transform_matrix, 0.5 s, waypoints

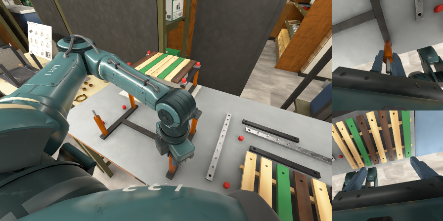R 329 -378 260, 0 0 -100, 0 -100 0, 110. L 275 117 128, 0 0 -100, -50 -86 0, 21. Base. Head 30 45. Camera 100 40 516, 62 35 -70, 49 -87 0
right matrix: 1.000 -0.001 0.000 0.329 -0.001 -1.000 0.000 -0.378 0.000 0.000 -1.000 0.260; gripper: 0.110
left matrix: 0.863 -0.505 0.003 0.275 -0.505 -0.863 0.000 0.117 0.002 -0.001 -1.000 0.128; gripper: 0.021
base: 0.000 0.000 0.000
head: 0.516 0.780

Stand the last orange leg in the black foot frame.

left matrix: 0.863 -0.505 0.002 0.275 -0.505 -0.863 -0.002 0.117 0.003 0.001 -1.000 0.116; gripper: 0.001
